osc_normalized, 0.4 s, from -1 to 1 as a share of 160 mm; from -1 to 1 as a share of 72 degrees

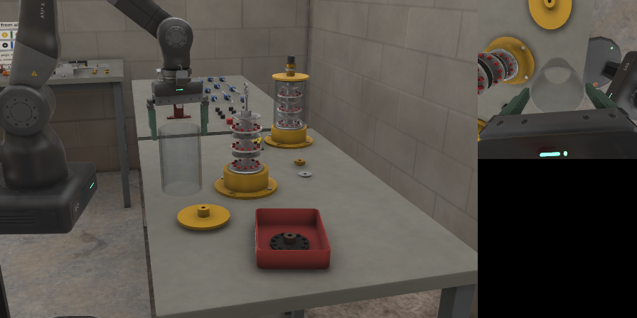R 410 3 146, 0 0 -100, -95 -32 0, 110. Base. Camera 527 -1110 475, 2 94 -34, 100 -2 0

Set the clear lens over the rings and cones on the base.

[0.000, 0.000, 0.000, 0.003, 0.002, 0.000, -0.71, 0.000, 0.000, 0.000]
